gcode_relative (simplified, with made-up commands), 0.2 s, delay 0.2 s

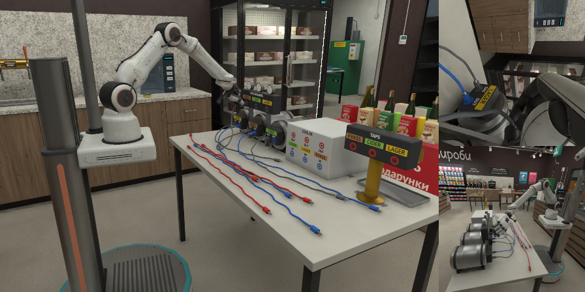R 766 447 1019, 77 13 -63, -16 99 1, 1, tips 24 48 154, 26 80 157, 9 61 105, -14 57 94, -30 55 85. Base. Camera 108 -1267 1362, 27 91 -32, 96 -29 -1

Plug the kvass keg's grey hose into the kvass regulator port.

G91 G1 X0.1 Y0.5 Z2.0 A0.0 B0.0 C0.0 S0.0
M100 (thumb) -0.1 3.1 0.0
M100 (index) -0.1 0.4 0.4
M100 (middle) 0.5 1.1 -0.2
M100 (ring) 0.1 0.0 0.9
M100 (little) 0.6 -0.1 -0.1
